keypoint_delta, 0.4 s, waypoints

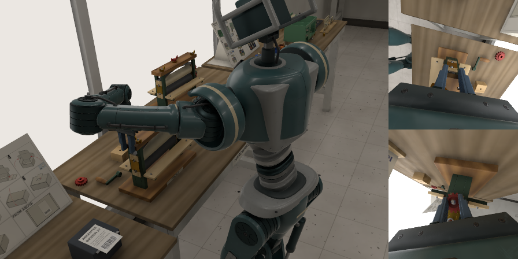R -112 885 1465, -63 54 -56, 78 43 -45, 24. L -273 770 1184, -1 100 -2, -86 1 50, 25. Base. Camera 986, -3 51 86, 100 5 0

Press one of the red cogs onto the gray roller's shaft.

R497501497519504483484485504 L499500497502500506502500506 B500500500
